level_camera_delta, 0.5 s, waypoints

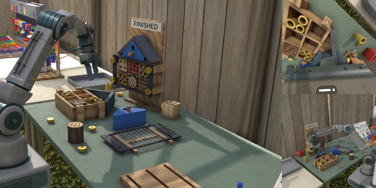R -215 454 1698, 22 97 -8, 35 0 94, 48. Base. Camera 597, 1 30 95, 100 -3 0

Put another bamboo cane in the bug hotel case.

R536516618496442448500
